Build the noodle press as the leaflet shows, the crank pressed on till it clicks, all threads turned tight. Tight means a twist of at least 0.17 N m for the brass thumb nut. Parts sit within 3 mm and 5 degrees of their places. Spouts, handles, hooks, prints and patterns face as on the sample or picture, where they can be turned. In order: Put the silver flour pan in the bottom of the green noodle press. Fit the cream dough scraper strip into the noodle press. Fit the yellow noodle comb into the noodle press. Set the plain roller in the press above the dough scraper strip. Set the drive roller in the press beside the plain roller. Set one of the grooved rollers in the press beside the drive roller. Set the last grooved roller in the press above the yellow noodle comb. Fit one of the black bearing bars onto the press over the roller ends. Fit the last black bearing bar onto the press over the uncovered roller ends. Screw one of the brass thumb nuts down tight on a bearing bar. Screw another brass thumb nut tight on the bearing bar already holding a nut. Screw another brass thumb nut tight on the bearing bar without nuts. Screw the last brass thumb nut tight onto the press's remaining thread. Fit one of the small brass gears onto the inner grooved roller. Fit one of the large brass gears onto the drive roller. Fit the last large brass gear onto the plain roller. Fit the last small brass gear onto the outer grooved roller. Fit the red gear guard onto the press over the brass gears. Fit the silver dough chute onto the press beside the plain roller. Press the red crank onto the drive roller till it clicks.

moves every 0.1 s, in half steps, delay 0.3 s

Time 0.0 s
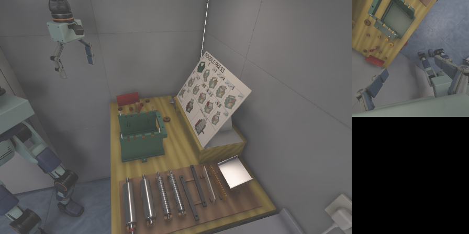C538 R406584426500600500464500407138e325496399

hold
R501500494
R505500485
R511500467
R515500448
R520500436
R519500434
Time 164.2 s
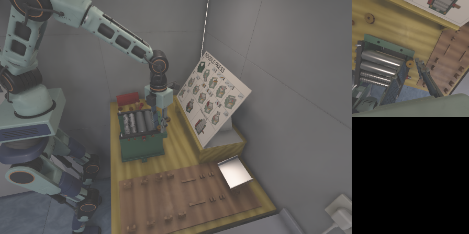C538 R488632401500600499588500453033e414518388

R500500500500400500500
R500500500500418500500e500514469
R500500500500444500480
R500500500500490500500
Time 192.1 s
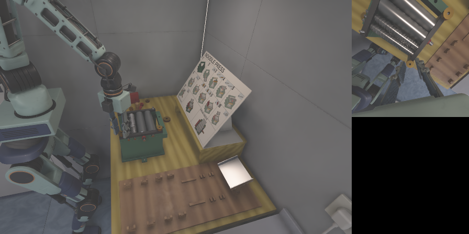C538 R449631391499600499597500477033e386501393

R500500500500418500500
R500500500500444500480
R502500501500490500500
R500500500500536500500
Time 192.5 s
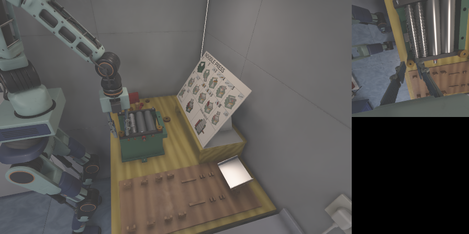C538 R449631390499600499591501541033e386502390

R500500500500572500500
R500500500500594500500
R500500500500602500500e501498514
R500500500500602500500
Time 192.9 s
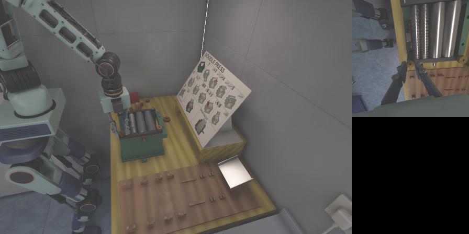C538 R450631391499600499596501530024e386502390

R500500500500602500500
R500500500500604500500
R500500500500604500500
R502500501500604500500
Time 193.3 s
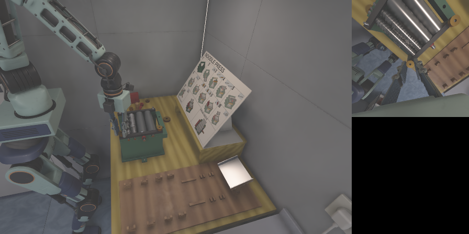C538 R449631391499600500589500455024e386501394

R503500499500602500500
R503500499500602500500
R503500499500602500500
R503500499500604500500
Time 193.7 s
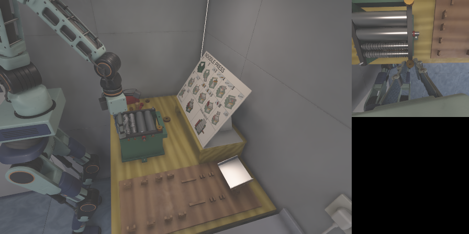C538 R449631391499600500532500405024e387501398

R501500498500604500500
R501500498498604499500e503500507
R501500498498602499500
R502500497500602500500
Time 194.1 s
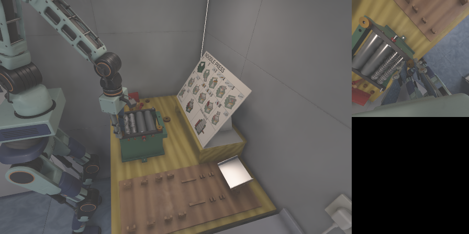C538 R449631391499600500465500406024e388501400

R502500497500604500500
R502500497500604500500
R502500497498604499500
R500500496498604499500
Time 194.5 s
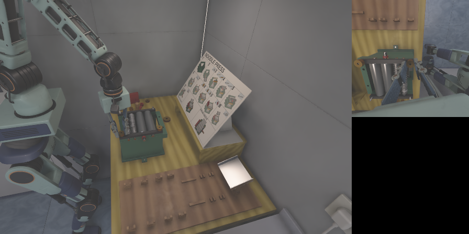C538 R449631391499600500406500466024e388500403

R499500497500604500500
R499500497500604500500
R499500497499602502500
R499500497499604502500
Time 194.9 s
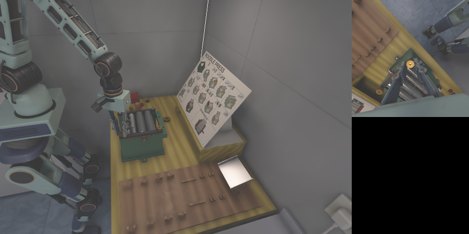C538 R450631391500600500410500543024e389500406

R499500497499602502500e502502508
R499500497500600500500
R499500497500582500500
R498500499500558500500
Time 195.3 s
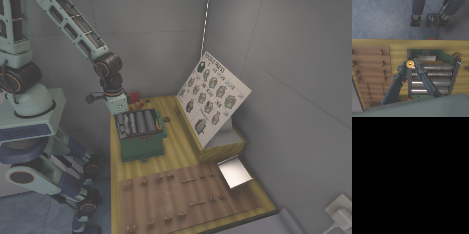C538 R450631391500600500465500594024e390501409

R498500499500532500500
hold
hold
R498500499499478502510
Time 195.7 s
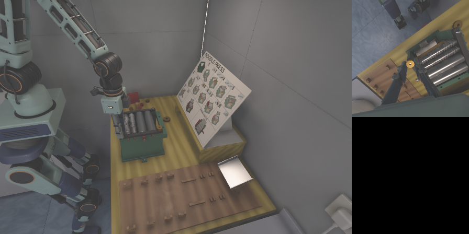C538 R450631391500600500510500599024e390501410

R498500499499452502509
R498500499500426500500
R500500500500408500500
R500500500500400500500
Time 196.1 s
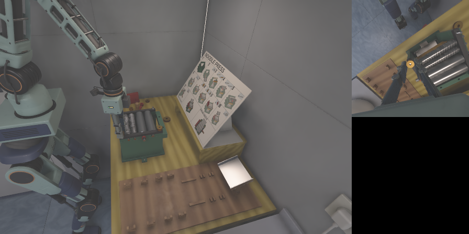C538 R450631391499600500494500600032e390501410

R500500500500396500500
R500500500500396500500
R500500500500396500500
R500500500500398500500
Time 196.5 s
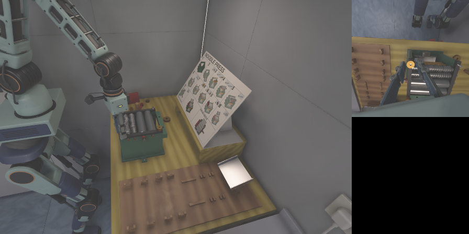C538 R450631391500600500429500570033e389501408

R500500500500398500500
R500500500500396500500
R502500501500398500500e498500480
R500500500500398500500
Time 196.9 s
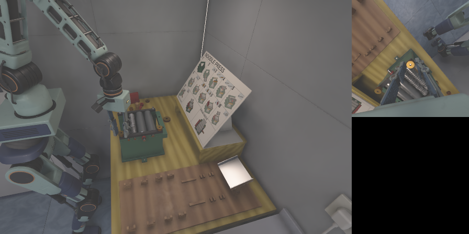C538 R449631391500600499400500500033e389500405

R501500498500396500500
R500500500499396502500
R500500500499396502500
R500500500500398500500
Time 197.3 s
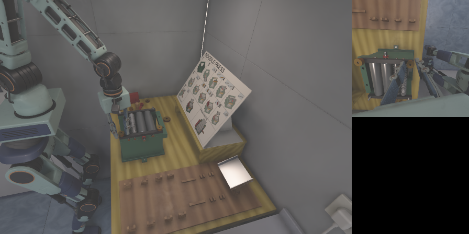C538 R450631391500600499429500430033e388500402

R500500500502398501500
R500500500500398500500
R500500500500396500500
R500500500500398500500
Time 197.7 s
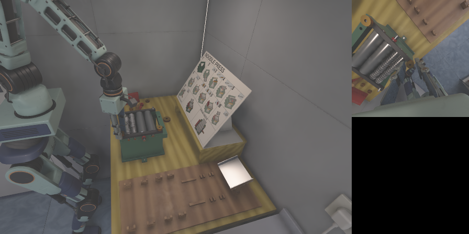C538 R450631391500600499498499400033e388501399

R500500500500398500500
R500500500500396500500
R498500499500398500500
R500500500500398500500e496504476
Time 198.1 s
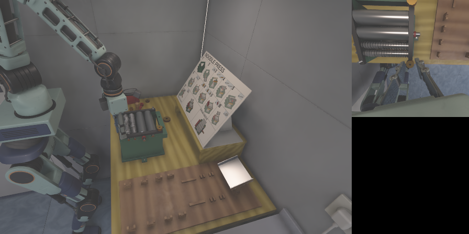C538 R450631391500600499569500427033e387501396

R500500500500398500500
R500500500500396500500
R500500500500400500500
R500500500500418500500
